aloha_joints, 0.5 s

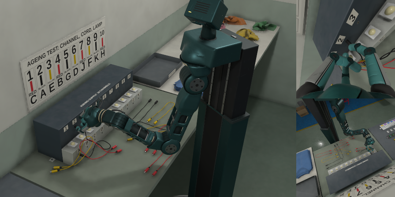R joints 24 8 120 -49 -52 -144, 472 -319 957, 37 -65 -66, -32 57 -75, 27, tips 0 29 105, 16 9 153, -16 9 152. Torso joints 617. Base. Camera 974 1042 2009, -46 -71 -53, -85 53 3
[0.421, 0.145, 2.099, -0.852, -0.905, -2.509, 0.18, 0.000, 0.029, 0.105, 0.016, 0.009, 0.153, -0.016, 0.009, 0.152, 0.617, 0.000, 0.000, 0.000]

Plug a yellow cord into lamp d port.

[0.186, 0.552, 1.627, -1.080, -1.274, -2.312, 0.18, 0.000, 0.030, 0.106, 0.016, 0.009, 0.152, -0.015, 0.009, 0.152, 0.617, 0.000, 0.000, 0.000]
